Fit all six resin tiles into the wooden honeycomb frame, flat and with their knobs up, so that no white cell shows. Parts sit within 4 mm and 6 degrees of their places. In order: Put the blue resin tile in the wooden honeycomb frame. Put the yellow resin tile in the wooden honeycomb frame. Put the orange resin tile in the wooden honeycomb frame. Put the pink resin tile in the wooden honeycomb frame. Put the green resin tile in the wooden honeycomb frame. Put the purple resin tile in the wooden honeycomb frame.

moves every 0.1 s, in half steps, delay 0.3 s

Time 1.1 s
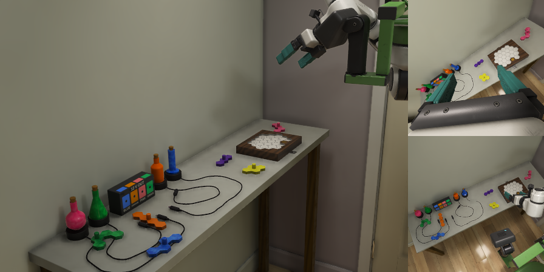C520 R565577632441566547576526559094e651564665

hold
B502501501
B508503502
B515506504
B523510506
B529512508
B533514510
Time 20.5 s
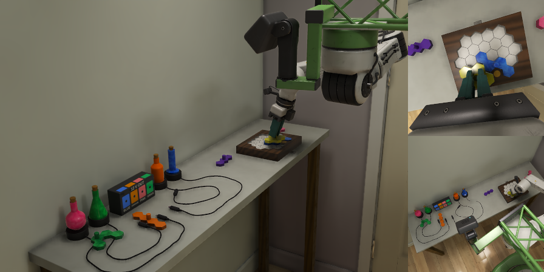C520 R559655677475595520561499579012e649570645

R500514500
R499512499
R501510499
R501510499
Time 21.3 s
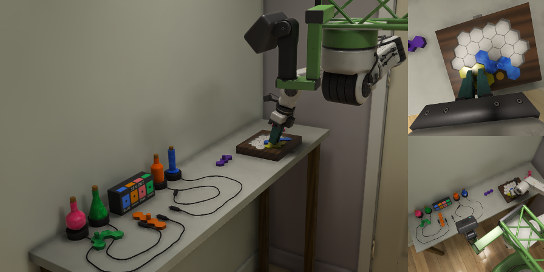C520 R559662677475595520561500579012e648575646

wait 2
R503502500500500500510
R503502500500500500507
hold
R500502500
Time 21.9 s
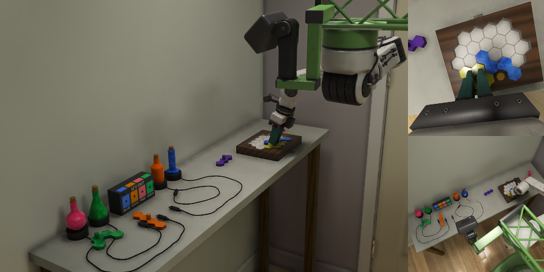C520 R559662677475595519561500580012e648575646

hold
hold
R500490500500500500527
R500474500
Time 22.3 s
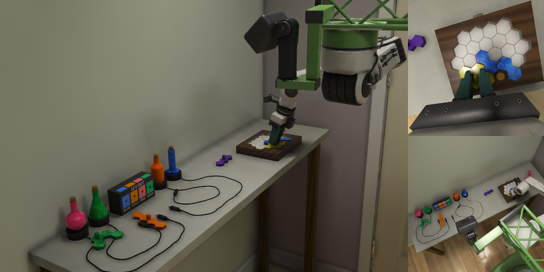C520 R559662677475595519561500579019e648575646

R491460487500496500500
R470454463500490500500
R448464439500482500500
R434482420500476500500
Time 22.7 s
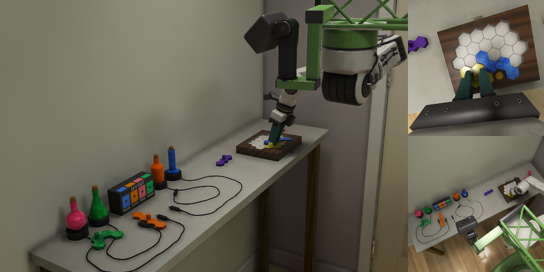C520 R559659677475595519561500580019e648574646

R427496412500472500500
R425502409501472501500
R425502409501472501500
R426502408499472501500
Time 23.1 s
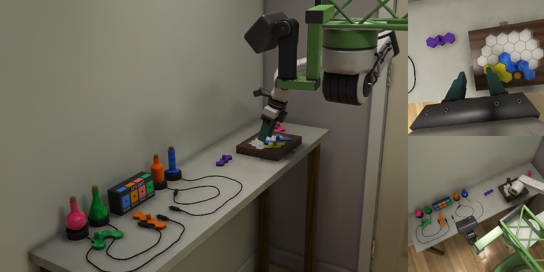C520 R548653663472595516549500587046e643569649

R426502408499472501500
R426502408499472501500
R425502409500472500500
R426502408500472500500
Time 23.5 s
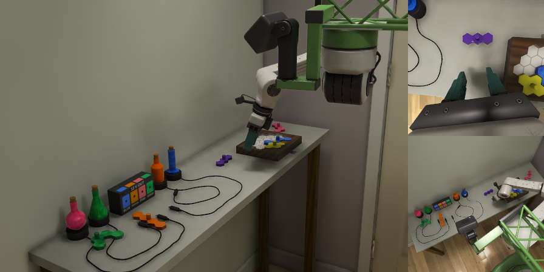C520 R530653642469594509527500596046e623571658

R426502408501474501500
R428502409500474503500
R426502411499472501500
R426502411499472501500
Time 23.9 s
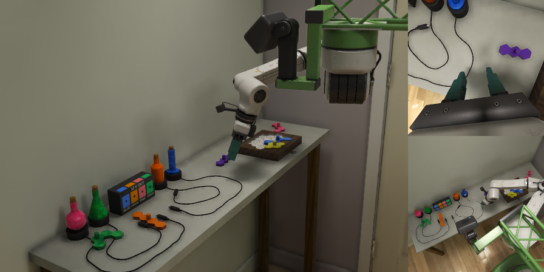C520 R516654625467594503510500600046e606573662

R426502408500472500500
R426500408501472501500
R426500408500472503500
R428502409499472501500
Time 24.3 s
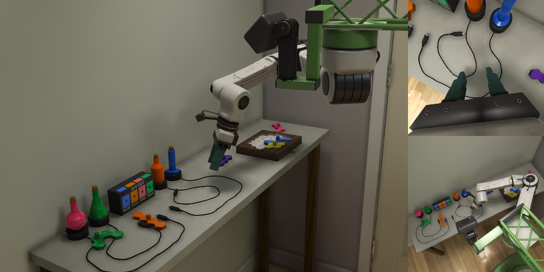C520 R498655604467594496487500599046e575578661

R428502409499474501500
R428500409499474501500
R428500409499472501500
R428502409500472503500
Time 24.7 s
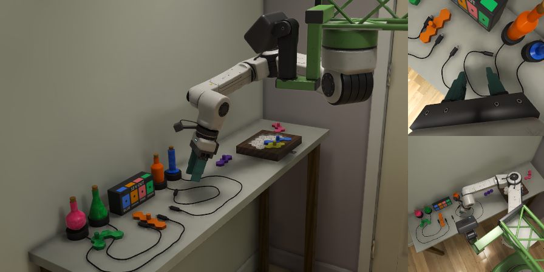C520 R484655587468594490469500595046e557580656

R430504412500474503500
R433506415499474501500
R446510430499478501500
R466518455500486503500
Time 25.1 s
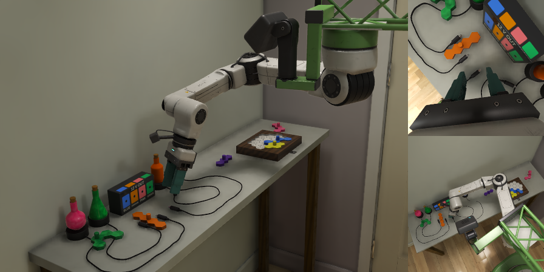C520 R467656565470594482449500586046e533584640

R484516479
R493510493500498500500
hold
hold
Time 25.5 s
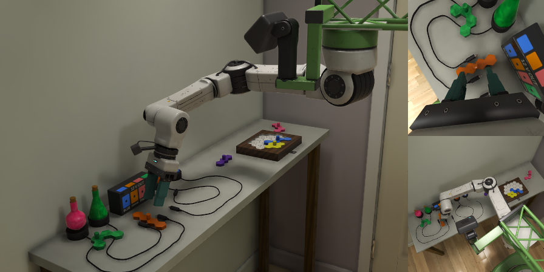C520 R458659555472594479440500580046e525587632

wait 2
R495510497500500500482
R486520491
R484526488
R488526489
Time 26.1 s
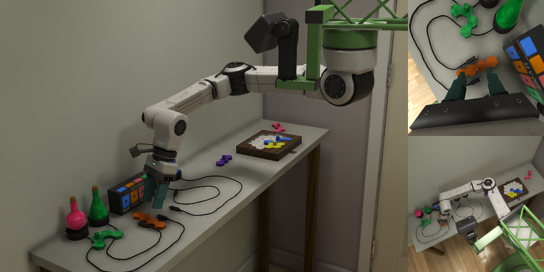C520 R458659555472594479439500580046e524588631

R492526494500500500484
R495520497
R497512497
hold
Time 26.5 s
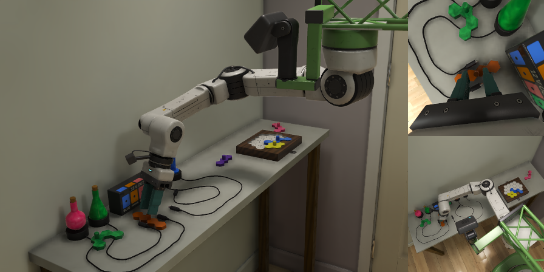C520 R455664553472594479439500579028e522592628

hold
R501498499500500500479
hold
hold
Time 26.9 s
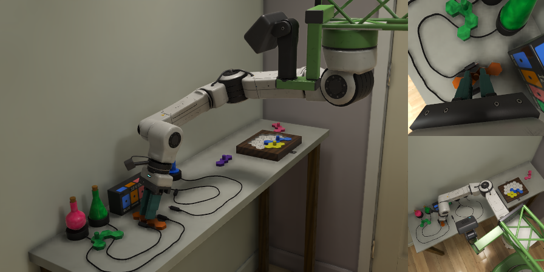C520 R454667552472594479439500579020e522593627

hold
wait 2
R501482501
R501462501500502500500
R504442507500504500500
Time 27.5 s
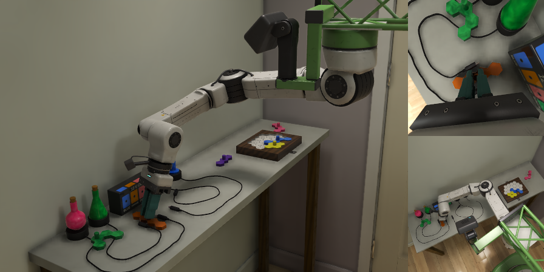C520 R454667552472594479439500579012e522593627

R510434518500508500500
R526444541500518500500
R541464565500530500500
R551482578500536500500
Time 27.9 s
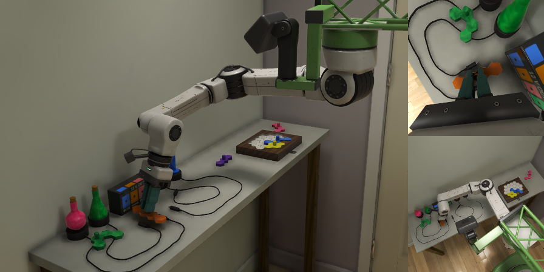C520 R455660553472594479440500580012e522589628

R553494581500538500500
R555500583500540500500
R556502584501540499500
R556500584501538499500
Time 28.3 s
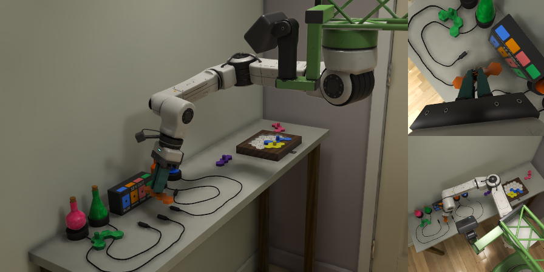C520 R463652564468593485457500590012e530582638

R555500583500538500500
R555500583499540499500
R555500583500540497500
R556498584501538499500
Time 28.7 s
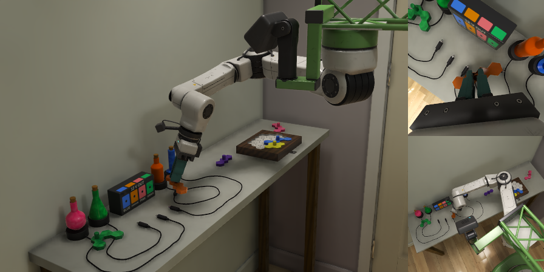C520 R474652582465593495484500599012e544579649

R556498584500538500500
R557500583500538500500
R556500581501540499500
R557500583501540499500
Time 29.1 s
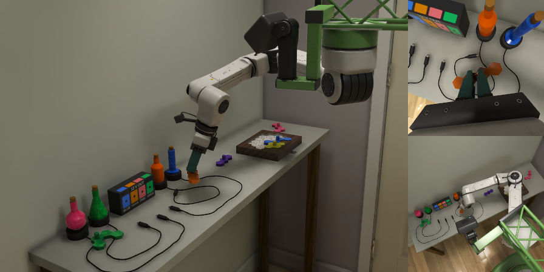C520 R488652602465594506516500599012e564576658

R557500583500538500500
R557500583500538500500
R556500581500540500500
R557500583500540500500e575486503
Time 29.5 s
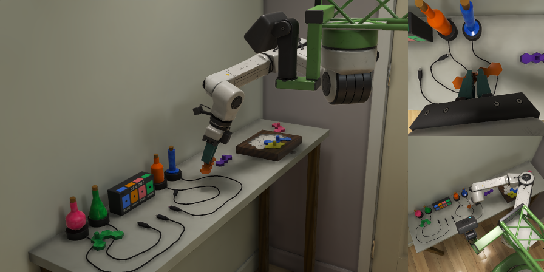C520 R498652617468594514541500591012e577575662

R557498583500538500500
R557498583501538499500
R557500583501540499500
R559500581500540500500
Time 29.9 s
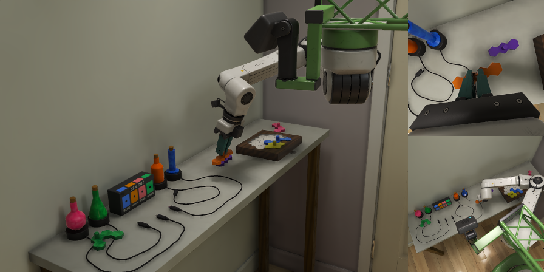C520 R512652637474594524568501574012e598573663

R559498581500538500500
R559498581500538500500
R558500580500538500500
R558500580500540500500
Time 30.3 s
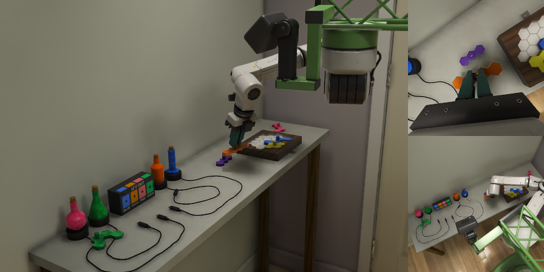C520 R523652652481594530584500554012e608573662

R558500580500540500500
R559498581500538500500
R560498580501538499500
R559498579501540499500
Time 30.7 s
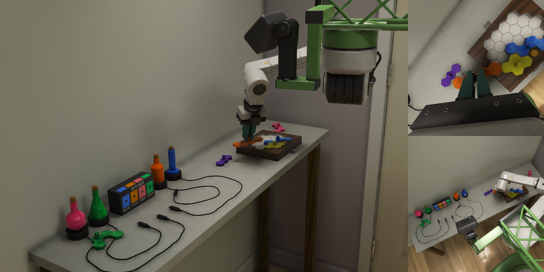C520 R537652671491594534597501525012e622573659

R559500579500540500500
R556502576500536500500
R551502570500532500500
R537506550500526500500
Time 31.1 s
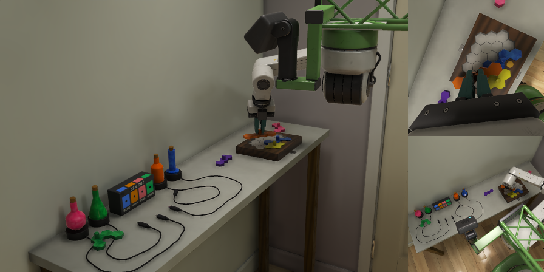C520 R548652686500594535600500500012e627573657

R524508533500516500500
R512506516501508499500
hold
hold
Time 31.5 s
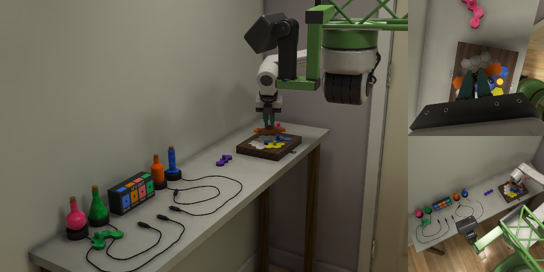C520 R559653700508594534597500476012e630574656

hold
hold
hold
R499508496
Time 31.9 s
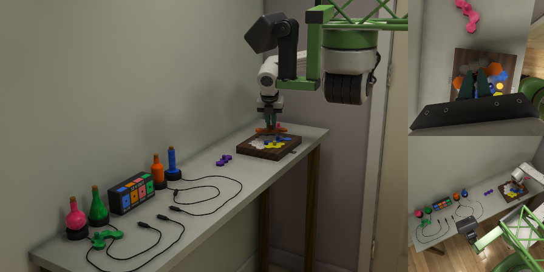C520 R561654702510594534596500473012e630575656

R499516496500498500500
R499522496
R500520497
R500518500
R500514500
R500512500
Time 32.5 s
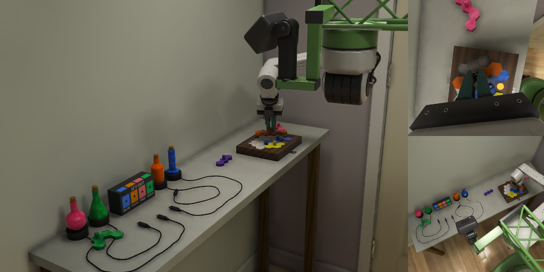C520 R560656701510594534596500474012e629576657

R500510500
R500510500500502500500
R500510500
hold
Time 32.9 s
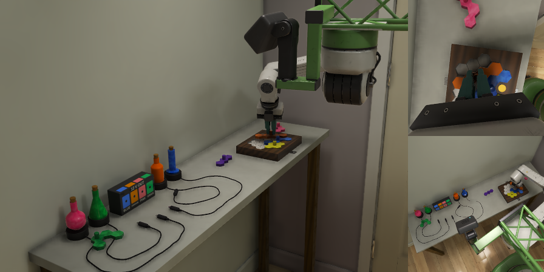C520 R560660701509594534596500474012e629578657

hold
hold
R503502500500500500510
R503502500500500500507
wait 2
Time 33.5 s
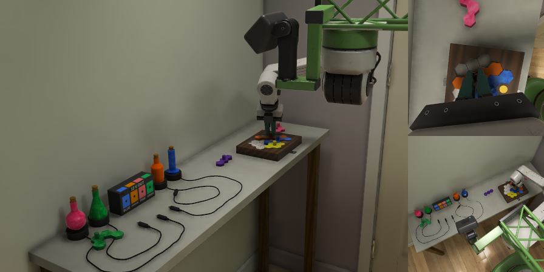C520 R560662701510594534596500473012e629579657

R500500500
hold
R500490500500500500527
R500474500
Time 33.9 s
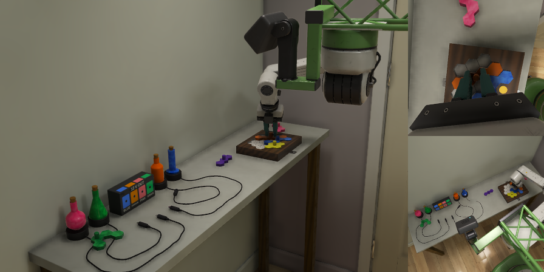C520 R561662701510594534596500473022e629580657

R505460517500504500500
R511458546500510500500
R519468576500516500500
R525488595500522500500
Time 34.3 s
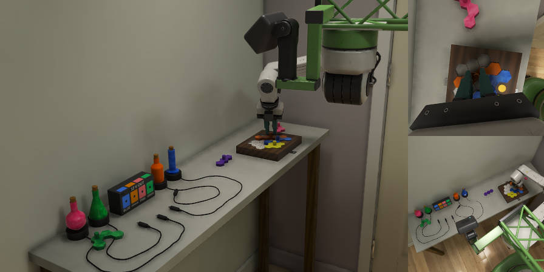C520 R561659702510594534596500473022e629578657

R528502607503524500500
R527508609503524500500
R529510608501524499500
R528512604501524499500
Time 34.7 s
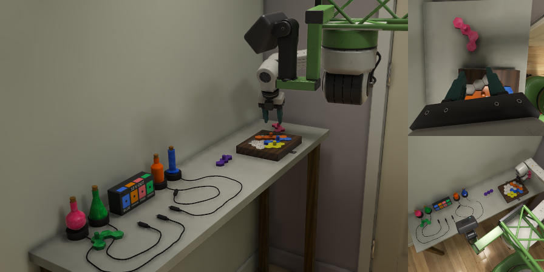C520 R566654721515594532591500458046e624578659

R520516583503518500500
R514522552503510500500
R508520527501506499500
R502510511501502499500
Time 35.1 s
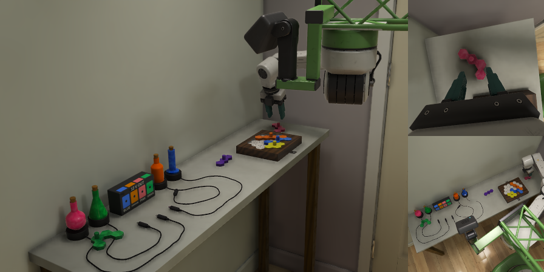C520 R571656740520593529584499445046e613582661

R500502503
hold
R500500500
hold
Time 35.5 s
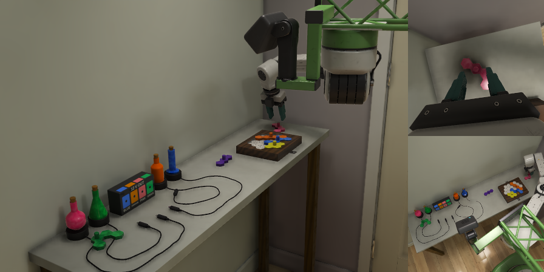C520 R572659745521593529582499442046e606586662

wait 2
R505510506500500500482
R508520512
R509528513
R508528512
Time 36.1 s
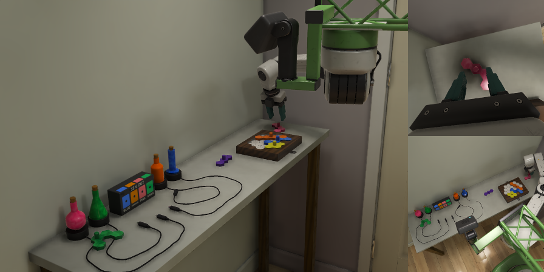C520 R573659746521593530582500442046e606586662

R506524510500500500479
R502518506
R501512501
hold
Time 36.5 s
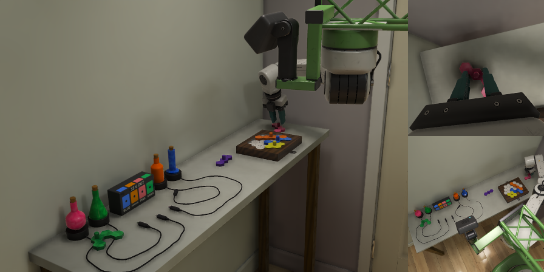C520 R574665748521593529582500442027e603590662

hold
R500498500501500501480
hold
hold
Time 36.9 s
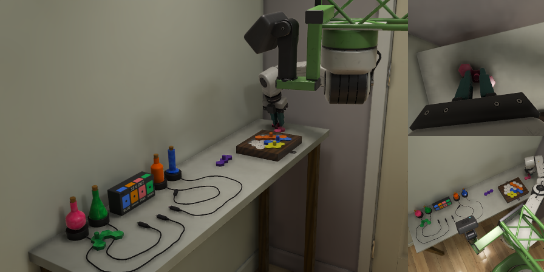C520 R575667749521593529582499442020e602591662

hold
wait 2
R500476500
R500452500
R499432496500492500500
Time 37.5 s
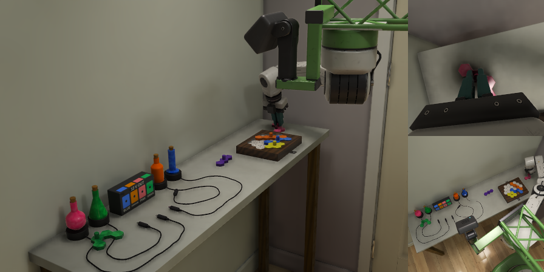C520 R575667749521593530582500442012e602591662

R494430487499482499500
R490448480500470500500
R485476474500460500500
R482494471500456500500
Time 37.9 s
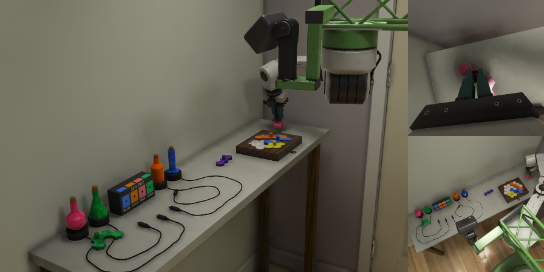C520 R574659749520593530583500444012e605586662

R481498469500454500500
R482500471500454500500
R482500471499454501500
R481500469499454501500
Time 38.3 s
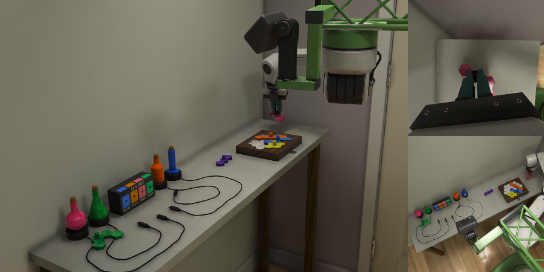C520 R572652744512593535595500468012e616581661

R483500469500454500500
R482498468500456500500
R482500468500456500500
R482500468500454500500
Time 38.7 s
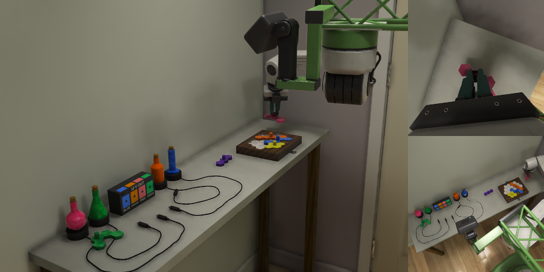C520 R568652737500593537600500501012e625582658

R484500466500454500500
R484498466499456501500
R482498468499456501500
R484500466500454500500
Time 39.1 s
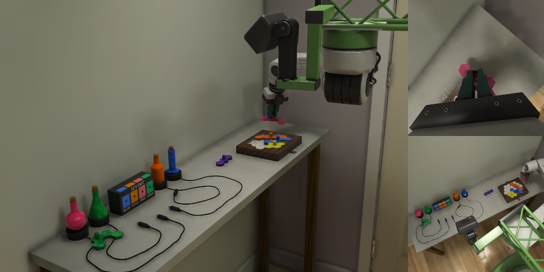C520 R563652730487593534593499538012e632583655

R484500466500454500500
R484500466500454500500
R484500466500454500500
R484500464500454500500
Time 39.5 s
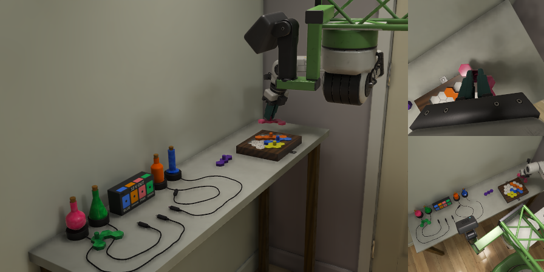C520 R560652724477593529578500563012e635586654

R485498465500454500500
R485498465500456500500
R485500465500456500500
R485500465500454500500
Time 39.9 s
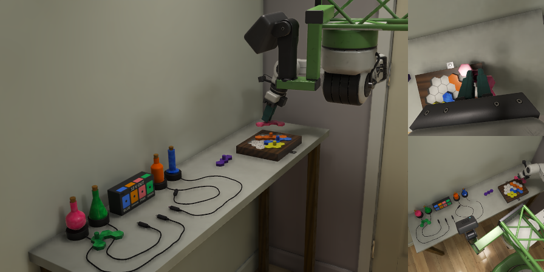C520 R556652715468593518549500587012e638589652

R485500465500454500500
R485498465500454500500
R487500464499454499500
R487500464499454499500
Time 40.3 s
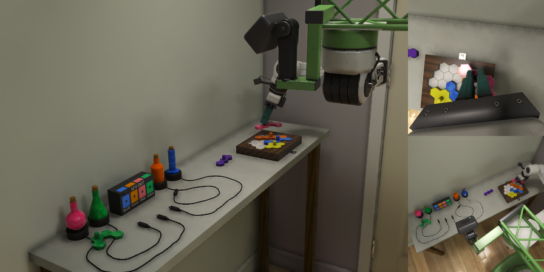C520 R553652709464593509522499598012e638591652

R485500465500456500500
R488500465500456500500
R489500464499454501500
R488498465500454500500
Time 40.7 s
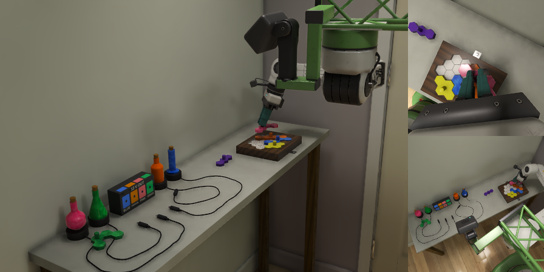C520 R550652701464593496488500599012e636593653

R488498465500454500500
R488500465499456499500
R489500467499456499500
R489500467500454500500
